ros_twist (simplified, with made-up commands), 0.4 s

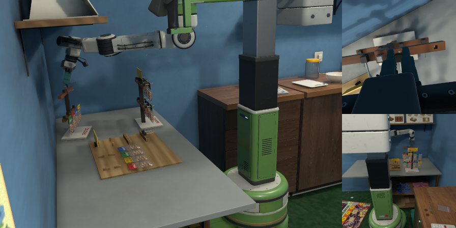R 894 -450 1113, 33 -9 -94, -27 -96 0, 13. Base. Camera 899 1550 1459, -29 -91 -29, -95 31 -6

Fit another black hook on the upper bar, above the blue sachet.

twist: {linear: {x: 0.000, y: 0.002, z: -0.008}, angular: {x: 0.00, y: 0.00, z: 0.00}}
gripper: {position: 0.008}
cmd_vel: {linear: {x: 0.000, y: 0.000}, angular: {z: 0.000}}
